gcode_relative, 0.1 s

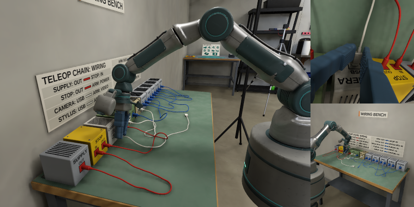R 638 311 866, -7 30 -95, -24 92 31, 14. Base. Camera 186 811 1239, 46 -82 -34, -87 -49 0

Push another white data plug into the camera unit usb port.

G91 G1 X2.2 Y1.0 Z0.1 A0.0 B0.0 C0.0 S0.0
